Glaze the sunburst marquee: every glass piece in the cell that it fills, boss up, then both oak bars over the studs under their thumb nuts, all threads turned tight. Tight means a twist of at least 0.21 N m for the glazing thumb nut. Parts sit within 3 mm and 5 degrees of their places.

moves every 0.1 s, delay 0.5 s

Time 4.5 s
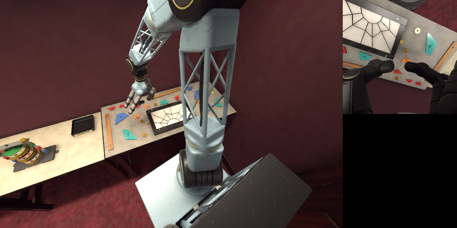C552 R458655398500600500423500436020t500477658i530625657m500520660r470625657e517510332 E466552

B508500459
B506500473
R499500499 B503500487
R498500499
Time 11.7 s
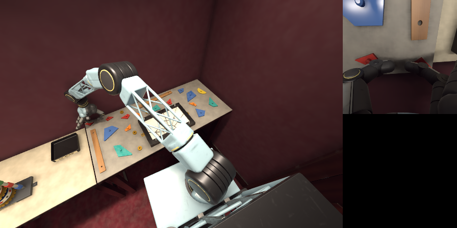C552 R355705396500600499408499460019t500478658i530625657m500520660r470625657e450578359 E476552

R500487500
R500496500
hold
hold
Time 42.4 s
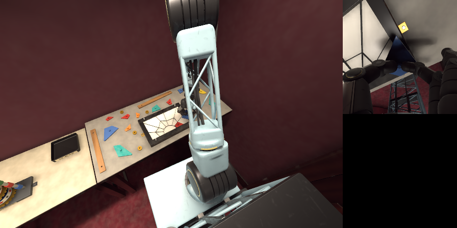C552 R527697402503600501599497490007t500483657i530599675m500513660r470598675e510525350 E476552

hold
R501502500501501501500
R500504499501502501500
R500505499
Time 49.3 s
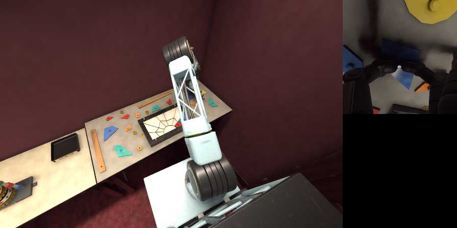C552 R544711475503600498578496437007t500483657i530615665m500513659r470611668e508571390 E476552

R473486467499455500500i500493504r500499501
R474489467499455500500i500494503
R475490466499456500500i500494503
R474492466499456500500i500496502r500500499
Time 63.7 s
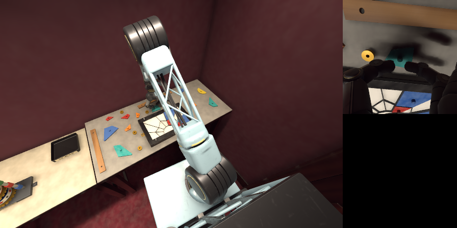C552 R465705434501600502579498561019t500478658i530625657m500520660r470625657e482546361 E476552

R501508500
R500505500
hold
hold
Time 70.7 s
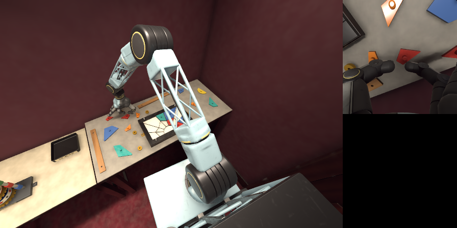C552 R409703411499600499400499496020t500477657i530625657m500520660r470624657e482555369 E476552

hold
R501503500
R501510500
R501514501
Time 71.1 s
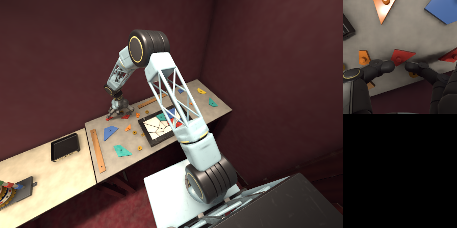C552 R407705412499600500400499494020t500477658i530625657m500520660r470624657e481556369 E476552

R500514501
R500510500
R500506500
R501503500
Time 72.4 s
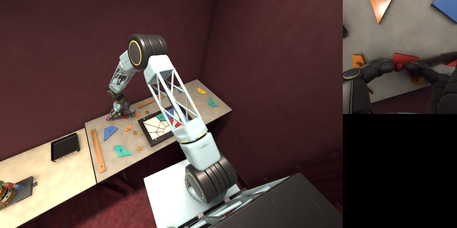C552 R408712412499600500400499494019t500478657i530625657m500520660r470624657e479560371 E476552

Rt500504497i500497503m500492495r500498502
Rt500511494i500493506m500485490r500495504
Rt500514492i500493506m500480487r500493506
Rt500513493i500492506r500492506
Rt500513493i500492506m500480488r500492506
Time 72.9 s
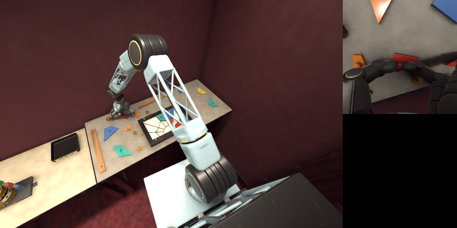C552 R408712412499600500400499494011t500480658i530625657m500514660r470624657e479560371 E476552

Ri500492506r500492506
Rt500513493i500492505m500479488r500492505
Ri500492505r500492505
Ri500492505r500492505
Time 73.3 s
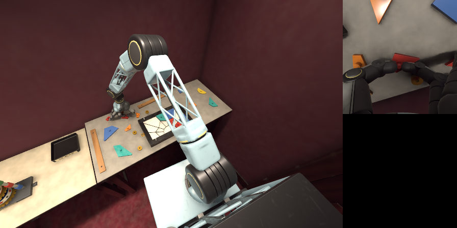C552 R408712412499600500400499494007t500483656i530618663m500513658r470618662e479560371 E476552

R500500500i500513491r500511492
Ri500513491
Ri500513491m500479487r500513491
Ri500508493r500510492
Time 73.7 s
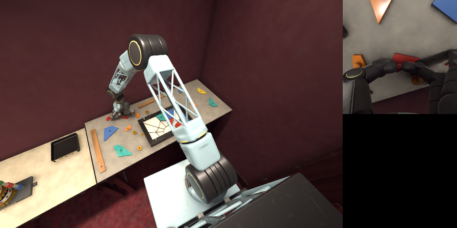C552 R408712412499600500400499494007t500483657i530608669m500513659r470609668e479560371 E476552

Rr500506496
Ri500505496r500505496
Rr500503497
hold
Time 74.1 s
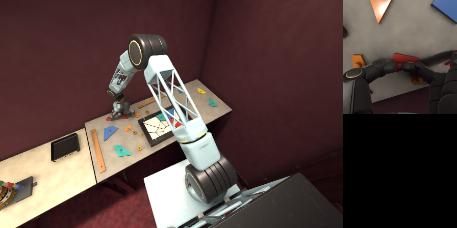C552 R408712412499600500400499494007t500483657i530619662m500513659r470618662e479560371 E476552

hold
hold
R504489498500503500500e507492498
R511477496500507500500
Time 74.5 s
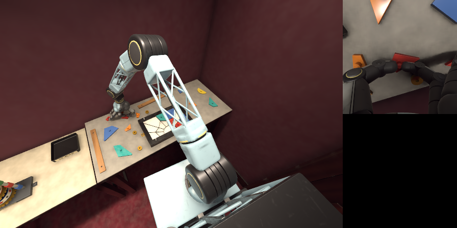C552 R408712412499600500400499494007t500483657i530623659m500513659r470624658e479560371 E476552

R525469491500515500500
R539468486500523500500
R548473483500529500500
R553479481500533500500
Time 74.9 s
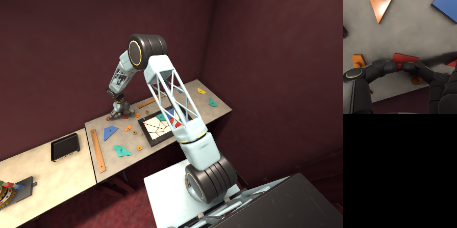C552 R409710412499600500400499496007t500483657i530625657m500513659r470621660e481559371 E476552

R555485481499534500500
R556489480499534500500
R557493480499535500500
R556496480499535499500
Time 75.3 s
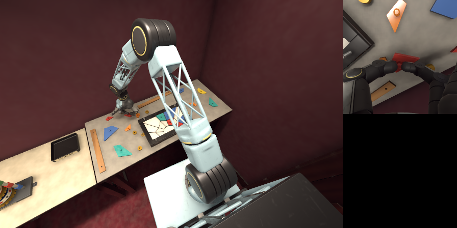C552 R423698407498600501404498527007t500483657i530625657m500513659r470621660e489542361 E476552

R556500480499534499500
R556504480500534500500
R555511481500533500500
R549517483499530499500
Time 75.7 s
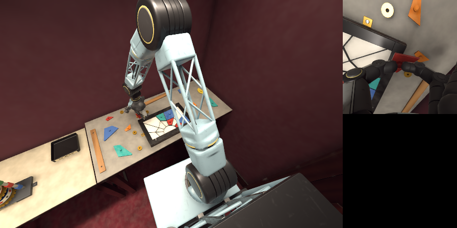C552 R448693398498600501431497572007t500483657i530625657m500513659r470621660e497529350 E476552

R534521488499521499500
R519521493500511499500
R508513497500504499500
hold
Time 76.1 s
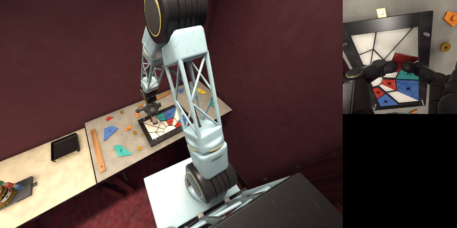C552 R472695390498600502476497597007t500483657i530625657m500513659r470621660e503523343 E476552

hold
hold
hold
hold
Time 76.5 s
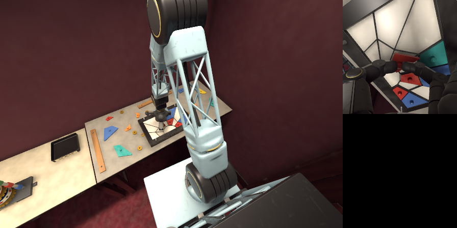C552 R483703386499600502498498600007t500483657i530625657m500513659r470621660e503525347 E476552

R500502500500499500500
R499505501500498501500
R499506501
R500505500
R500505500
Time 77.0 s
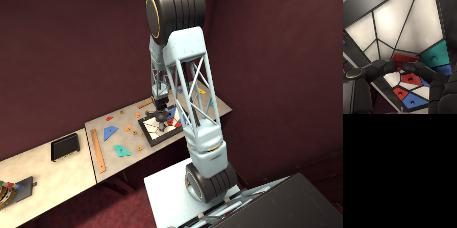C552 R483702386499600502498498600007t500483657i530625657m500513659r470621660e502525347 E476552

R500504500
hold
R500501500
hold
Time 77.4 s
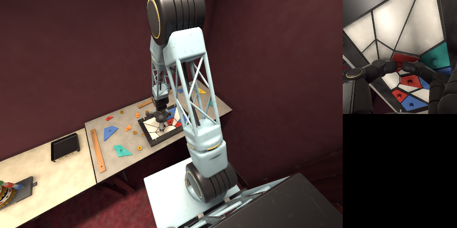C552 R482705386499600502496498600007t500483657i530625657m500513659r470621660e502527349 E476552

hold
Rt500510495i500501499m500484491r500504497
Rt500503498m500494497r500502499
Rt500499500i500500501m500499500r500500501
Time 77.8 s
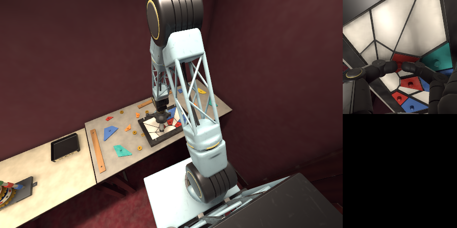C552 R483706386498600502496498600007t500483657i530625657m500513659r470621660e502528350 E476552

Rm500501500
Rt500499500i500499501
Rt500499500m500501500
Rt500497500m500503500
Rt500495500m500504500
Rt500495500m500504500
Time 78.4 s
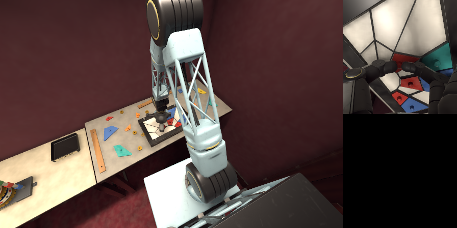C552 R483706386498600502496498600009t500482657i530625656m500514660r470622659e502527350 E476552

Rm500504500
R499498500m500502500
R497491501500501500500t500501500
R493484504500503500500r500501499
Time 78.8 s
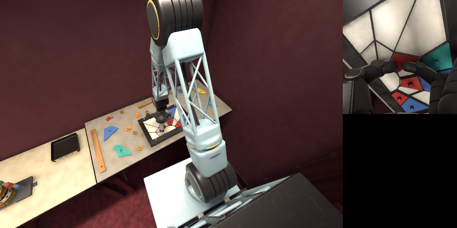C552 R483706386498600502496498600013t500480657i530624658m500516660r470621660e502528350 E476552

R480482512500509500500t500502501r500503498
R465485520500515500500r500503497
R455490524500519499500
R453493526500521499500r500501499
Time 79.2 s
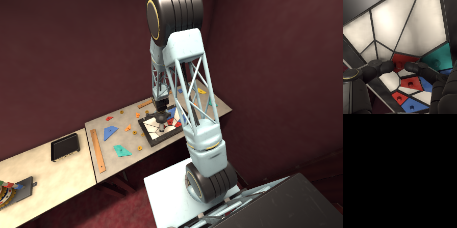C552 R482705386498600502496498600020t500476657i530624657m500520660r470621660e502527349 E476552

R453496526500521500500r500504496
R453499527500520500500
R453502527500520500500
R453504526500520501500
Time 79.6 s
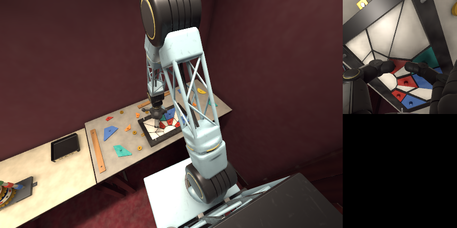C552 R471698392499600502513498599019t500478657i530625657m500520660r470622659e494526344 E476552

R455507525501520501500r500505496
R460511523501518500500
R473516515501511500500r500503497
R488518507501505501500
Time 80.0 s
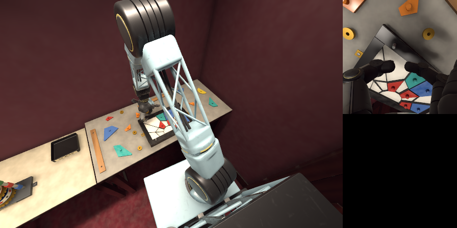C552 R451697404500600501543499590018t500478658i530625657m500520660r470622660e479534344 E476552

R498511502
hold
hold
R500500500500500500500
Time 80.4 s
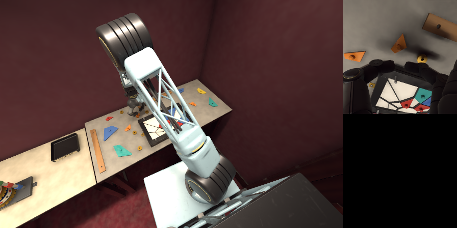C552 R432701414501600501567499574018t500478658i530625657m500520660r470625657e466545347 E476552

hold
hold
R501506500
R501513501
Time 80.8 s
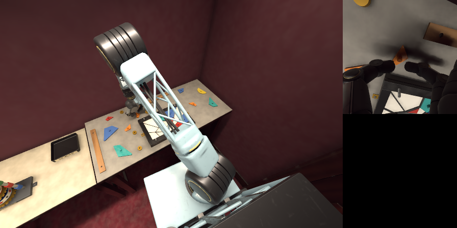C552 R430705415500600501569499573018t500478658i530625657m500520660r470625657e465547348 E476552

R500515501
R500512500
R501508500
R501505500
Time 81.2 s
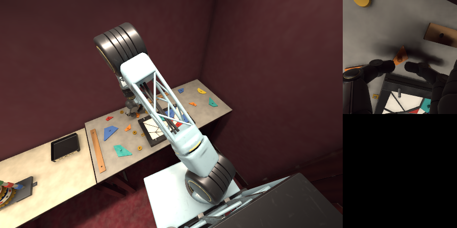C552 R430705415500600501569499573018t500478658i530625657m500520660r470625657e465548348 E476552

hold
R500500500
hold
hold
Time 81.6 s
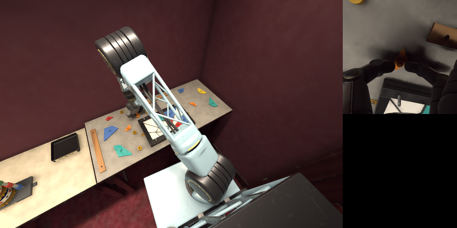C552 R430711415500600501569499573018t500478658i530625657m500520660r470625657e463551351 E476552

Rt500501500m500499500
R501500500t500505500m500496500
R501500500
Rm500496500
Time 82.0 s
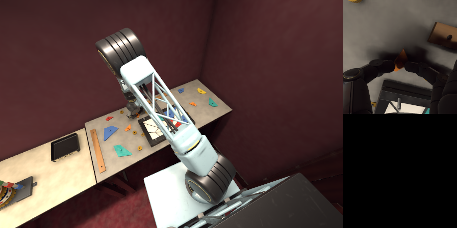C552 R430712415500600501569499573018t500478658i530625657m500520660r470625657e463551351 E476552

Rt500504500m500496500
Rt500501499m500497498r500499501
Rt500506496i500497503m500488494r500494505
Rt500510493i500493506m500481488r500493506
Rt500512492i500491508m500479487r500493506
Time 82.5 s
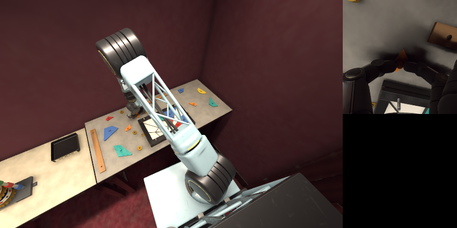C552 R431712415500600501569499573011t500482658i530625657m500516660r470625657e463551351 E476552

Rt500513493i500492507m500479488r500492506
Ri500506495r500507494
Ri500505496
hold
Ri500505496
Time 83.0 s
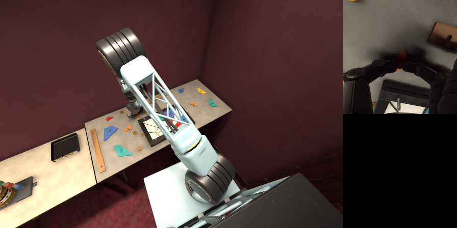C552 R431712415500600501569499573007t500483657i530621661m500514659r470620661e463551351 E476552

Ri500505496m500479487
hold
hold
hold
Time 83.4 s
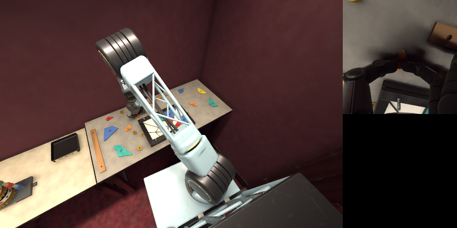C552 R431712415500600501569499573007t500483657i530621660m500514659r470624658e463551351 E476552

hold
hold
R501487499
R503473498500498500500
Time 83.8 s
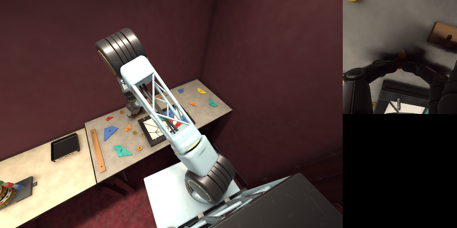C552 R431712415500600501569499573007t500483657i530625657m500514659r470626656e463551351 E476552

R513463490500489500500
R525462480500480500500
R537469472500471500500
R544480466500465500500
R547490464499463499500
R548496462499462499500
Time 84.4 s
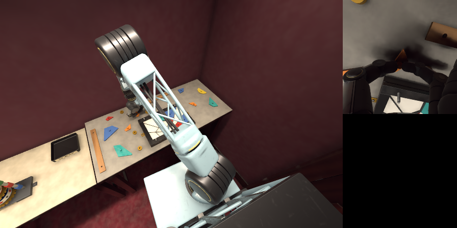C552 R432704414500600502566499575007t500483657i530625657m500514659r470626656e468544347 E476552

R548501462499461499500
R548505463499462500500
R546511465499463500500
R542516468499466499500
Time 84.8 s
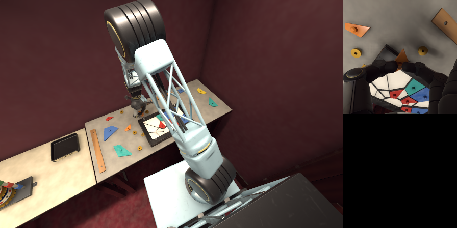C552 R448693402499600503526498597007t500483657i530625657m500514659r470626656e486528341 E476552

R528520478499477499500
R513521489499489500500
R505514496
hold
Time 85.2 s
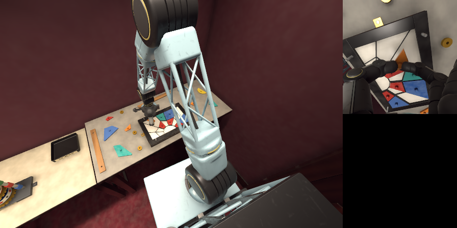C552 R469694385498600502468498595007t500483657i530625657m500514659r470626656e502521341 E476552

hold
hold
hold
hold
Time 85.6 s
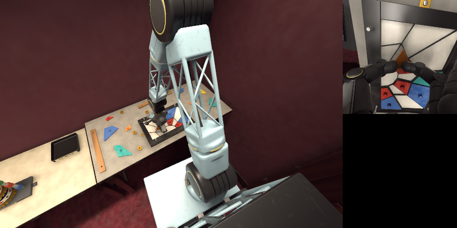C552 R480702377498600501441498581007t500483657i530625657m500514659r470626656e505524346 E476552

R499502500
R499505500
R499506500
R499505500
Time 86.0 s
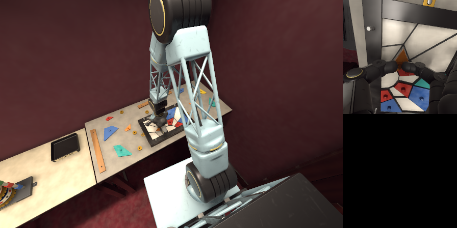C552 R480702377498600501442498581007t500483657i530625657m500514659r470626656e505524346 E476552

R500505500
R500504500
R500503500
hold
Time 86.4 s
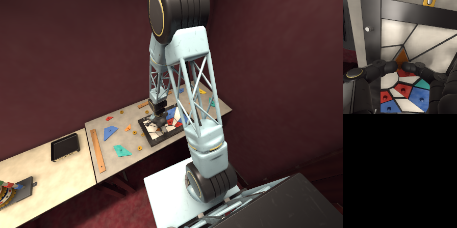C552 R479704377498600500442498581007t500483657i530625657m500514659r470626656e504525347 E476552

hold
Rt500506497m500489494
Rt500500499i500501500m500499500
Rt500499500m500501500
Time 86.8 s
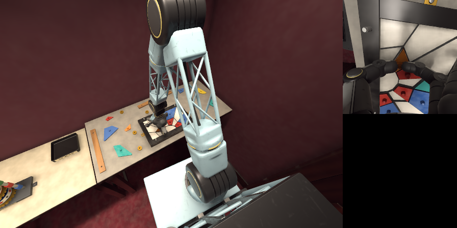C552 R479706377498600501442498581007t500483657i530625657m500514659r470626656e503526349 E476552

Rt500499500
Rt500499500
Rt500499500m500501500
Rt500496500m500504500
Rt500495500
Rt500495500m500504500
Rt500497500m500503500
R496495498500499500500
R489488494
